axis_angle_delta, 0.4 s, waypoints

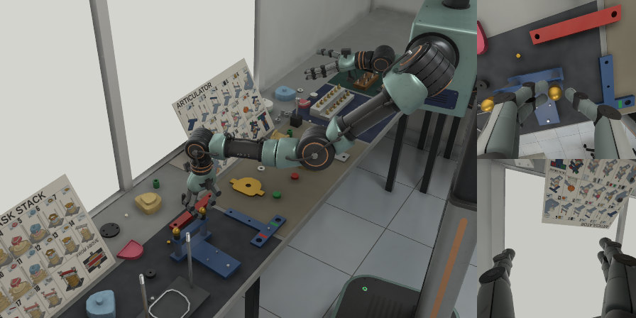R 474 -245 1134, 97 4 -25, -7 99 -12, 126, tips 0 -75 146, 12 74 147, -12 74 147. L 596 383 919, 0 0 -100, -49 -87 0, 26, tips 0 22 145, 12 -21 146, -12 -21 146. Base. Camera -12 1476 2019, 33 -73 -59, -91 -41 0

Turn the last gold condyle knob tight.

right position: 0.0 0.0 0.0; thumb: 0.0 0.0 0.0
left position: 0.2 0.0 0.0; rotation: 0.00 -0.01 1.00 47.8; gripper: 2.0; thumb: 0.0 -0.4 0.0; index: 0.0 0.4 0.0; middle: 0.0 0.4 0.0
base: 0.0 0.0 0.0
